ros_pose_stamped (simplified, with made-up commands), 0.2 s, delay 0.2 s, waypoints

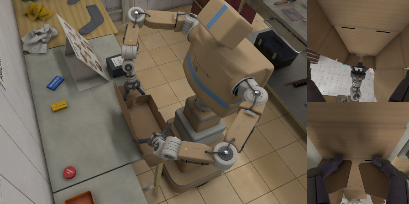R 414 -132 18, 2 40 -92, -100 4 0, 61, tips 0 -40 146, 0 38 145. L 420 108 73, -14 -75 -64, 98 -3 -19, 126, tips 0 101 127, 0 -101 130. Base. Camera 728 680 1189, -28 -53 -80, -91 42 5
right_pose: {position: {x: 0.4141, y: -0.1324, z: 0.0183}, orientation: {x: -0.679, y: 0.705, z: 0.141, w: 0.147}}
right_gripper: {position: 0.0607}
right_thumb: {thumb_x: 0.0000, thumb_y: -0.0398, thumb_z: 0.1457}
right_index: {index_x: 0.0000, index_y: 0.0375, index_z: 0.1454}
left_pose: {position: {x: 0.4198, y: 0.1079, z: 0.0727}, orientation: {x: 0.622, y: 0.658, z: -0.357, w: 0.228}}
left_gripper: {position: 0.1261}
left_thumb: {thumb_x: 0.0000, thumb_y: 0.1007, thumb_z: 0.1270}
left_index: {index_x: 0.0000, index_y: -0.1006, index_z: 0.1297}
base: {forward: 0.0000, left: 0.0000, turn_left: 0.000}

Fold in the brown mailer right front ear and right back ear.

right_pose: {position: {x: 0.4130, y: -0.1330, z: 0.0130}, orientation: {x: -0.677, y: 0.708, z: 0.141, w: 0.144}}
right_gripper: {position: 0.0683}
right_thumb: {thumb_x: 0.0000, thumb_y: -0.0429, thumb_z: 0.1455}
right_index: {index_x: 0.0000, index_y: 0.0424, index_z: 0.1465}
left_pose: {position: {x: 0.4152, y: 0.1073, z: 0.0683}, orientation: {x: 0.629, y: 0.653, z: -0.350, w: 0.235}}
left_thumb: {thumb_x: 0.0000, thumb_y: 0.1042, thumb_z: 0.1234}
left_index: {index_x: 0.0000, index_y: -0.1013, index_z: 0.1292}
base: {forward: -0.0001, left: 0.0000, turn_left: 0.000}
